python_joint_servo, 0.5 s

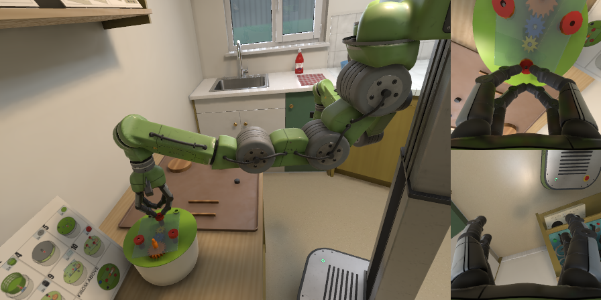R joints 48 -37 47 107 109 161 -29, 250 -386 34, 0 0 -100, 0 100 0, 126, tips 18 -74 147, 18 74 147, -18 74 147, -18 -74 147. L joints 27 34 45 33 121 146 -40, 582 456 167, 1 1 -100, 70 72 1, 11, tips 19 13 145, 18 -14 145, -18 -4 146, -18 7 146. Torso joints 736. Base. Camera 101 813 647, 45 -74 -49, -88 -46 -12
right.servo_j([0.833, -0.640, 0.823, 1.864, 1.896, 2.808, -0.508])
right.gripper.move(0.126)
right.move_thumb(0.018, -0.074, 0.147)
right.move_index(0.018, 0.074, 0.147)
right.move_middle(-0.018, 0.074, 0.147)
right.move_ring(-0.018, -0.074, 0.147)
left.servo_j([0.476, 0.600, 0.778, 0.579, 2.120, 2.543, -0.695])
left.gripper.move(0.011)
left.move_thumb(0.019, 0.013, 0.145)
left.move_index(0.018, -0.014, 0.145)
left.move_middle(-0.018, -0.004, 0.146)
left.move_ring(-0.018, 0.007, 0.146)
torso.move(0.736)
base.move(0.000, 0.000, 0.000)

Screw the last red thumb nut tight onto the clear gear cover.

right.servo_j([0.828, -0.642, 0.828, 1.862, 1.891, 2.812, -0.507])
left.servo_j([0.477, 0.543, 0.868, 0.516, 2.160, 2.497, -1.064])
left.gripper.move(0.000)
left.move_thumb(0.018, -0.001, 0.138)
left.move_index(0.018, 0.010, 0.134)
left.move_middle(-0.018, 0.021, 0.131)
left.move_ring(-0.018, -0.018, 0.132)
